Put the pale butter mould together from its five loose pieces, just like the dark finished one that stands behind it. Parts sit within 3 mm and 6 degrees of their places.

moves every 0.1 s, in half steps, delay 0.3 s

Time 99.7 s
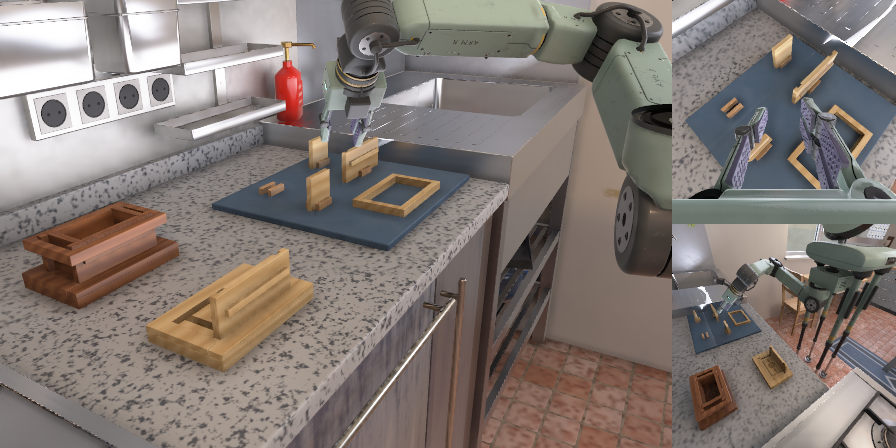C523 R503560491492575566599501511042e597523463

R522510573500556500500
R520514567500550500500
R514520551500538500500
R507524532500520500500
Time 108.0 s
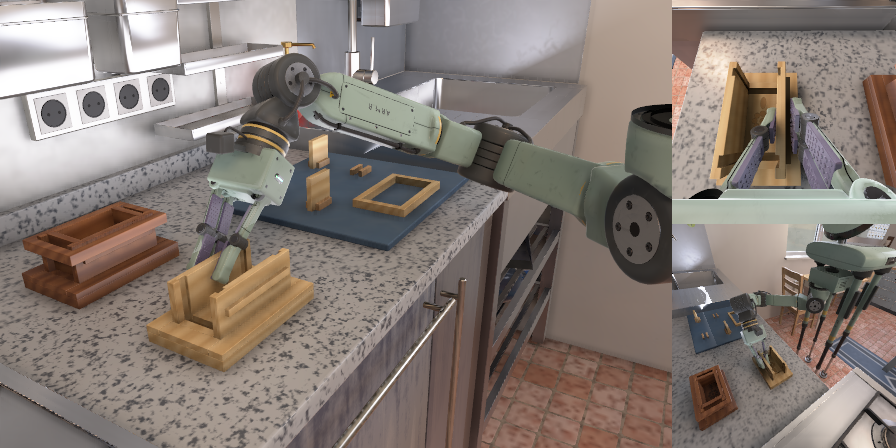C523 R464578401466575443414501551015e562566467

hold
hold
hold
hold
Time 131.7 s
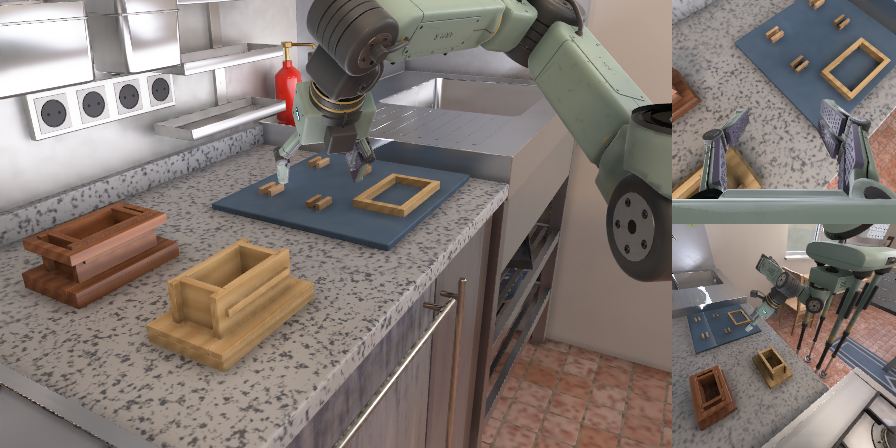C523 R498560441490578561598498519096e577517461

R569510611501548498500e557484491
R567520604501548498500
R558538592500546497500
R547552577498540499500
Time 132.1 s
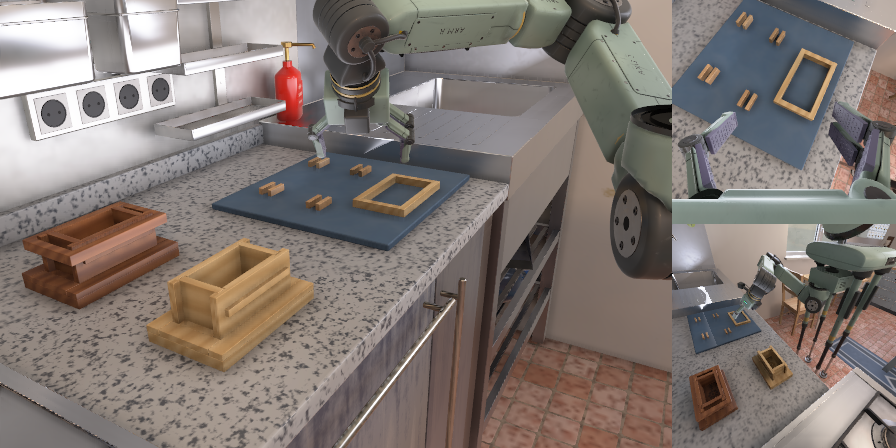C523 R514561466514579560598495482111e591515460

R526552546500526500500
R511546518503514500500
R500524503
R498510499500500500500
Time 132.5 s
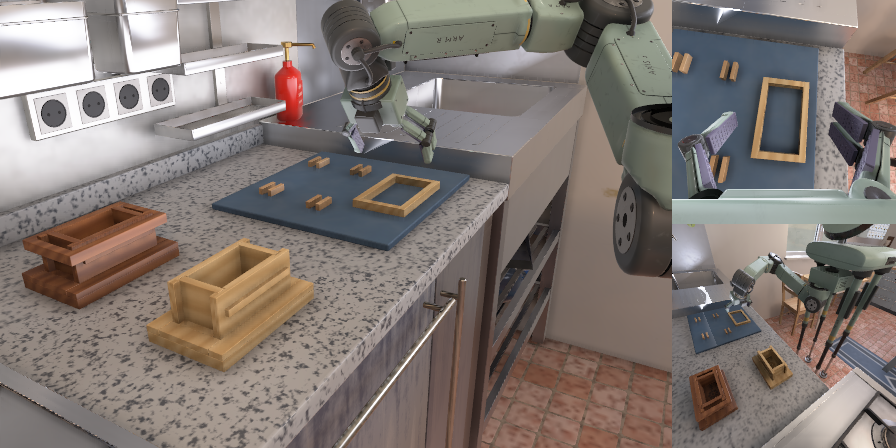C523 R526570484534579551587494452111e595520462

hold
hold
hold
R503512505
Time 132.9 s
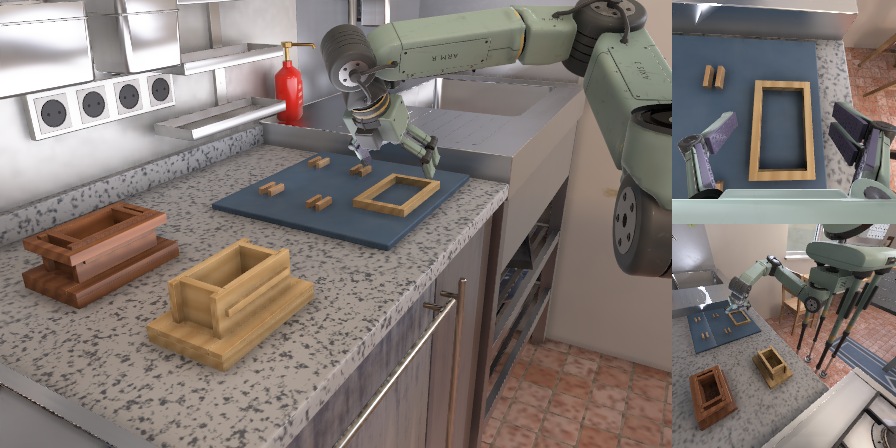C523 R526574485535579550586494449111e594521463

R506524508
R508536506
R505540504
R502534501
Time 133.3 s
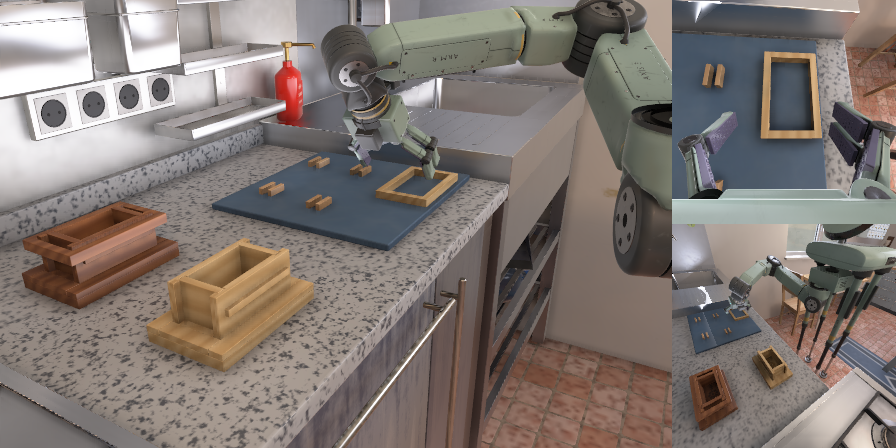C523 R527576486535579551586494449111e595522463

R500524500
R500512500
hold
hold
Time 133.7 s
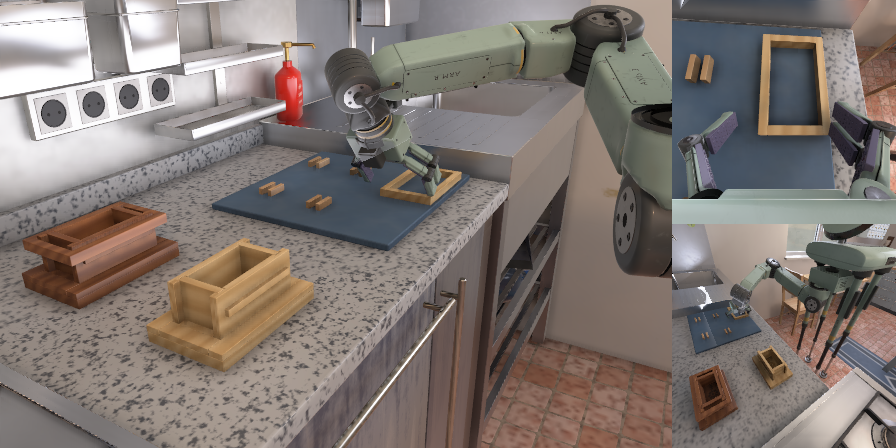C523 R527583486535579550586494449112e595525464

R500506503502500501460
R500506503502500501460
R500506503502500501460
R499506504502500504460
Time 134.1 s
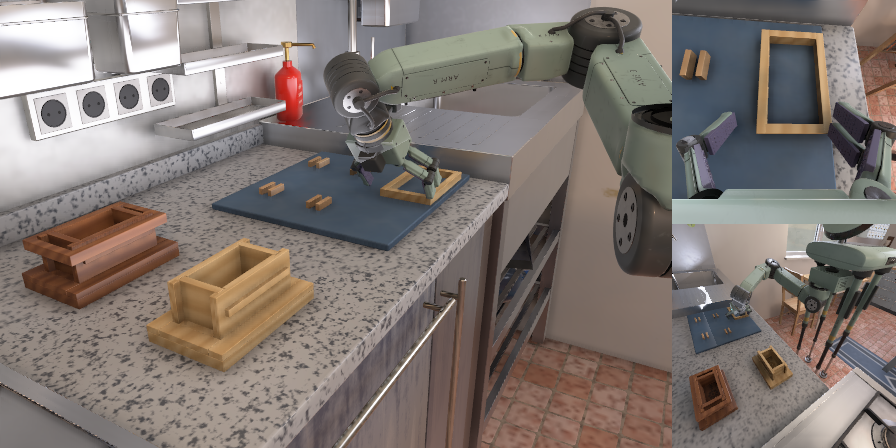C523 R528584486536579550586493449113e595525464

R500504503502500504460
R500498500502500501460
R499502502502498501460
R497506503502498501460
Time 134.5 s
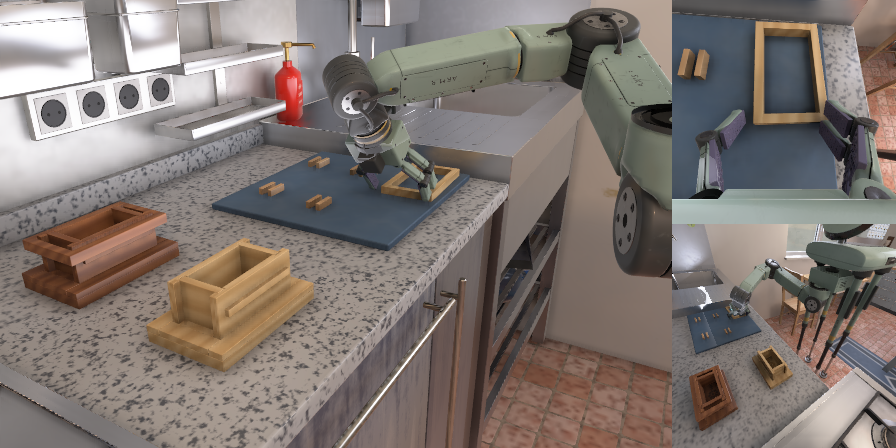C523 R528585487536579550585493449085e595526464

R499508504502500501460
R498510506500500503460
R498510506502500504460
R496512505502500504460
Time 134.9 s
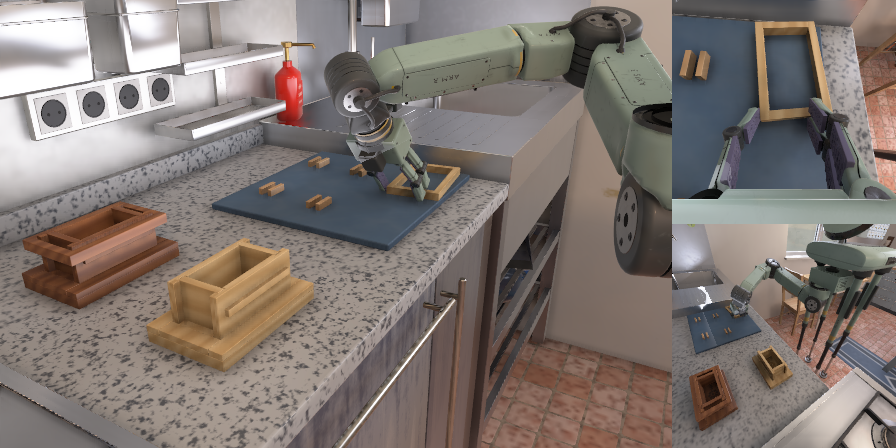C523 R528583486537578550586493449052e595525464

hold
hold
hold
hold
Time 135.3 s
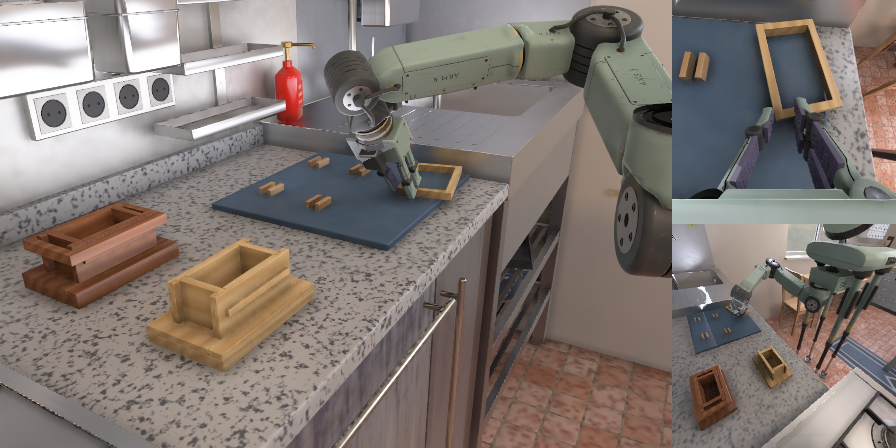C523 R528583486537579550585493449011e595525464

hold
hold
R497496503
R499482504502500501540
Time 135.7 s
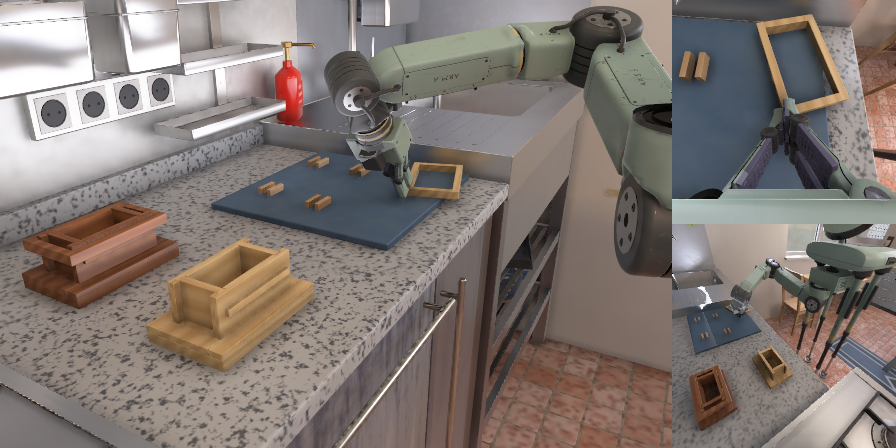C523 R528583486536579550586493449000e595525464

R502468504502498501540
R506464505500496500540
R512470513500492500540
R519478518500488500540
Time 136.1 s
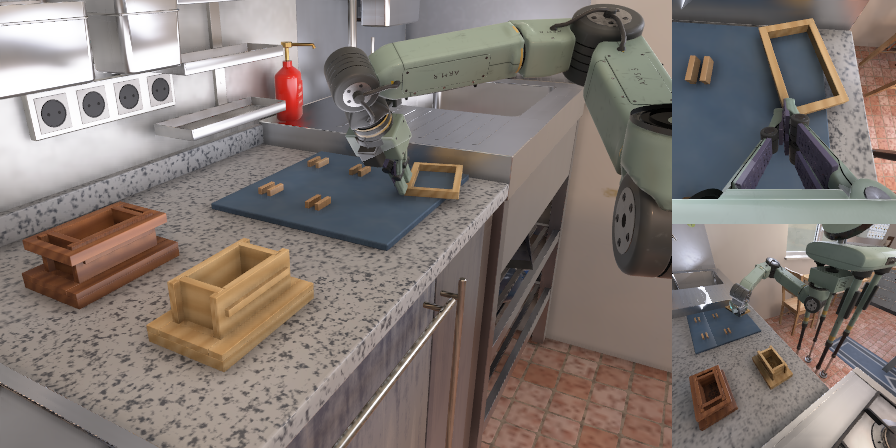C523 R528580487535579551586494449003e596523463

R524484521501486498540
R525490524501486498540
R526496528500486500540e545510494
R528500526500486500540
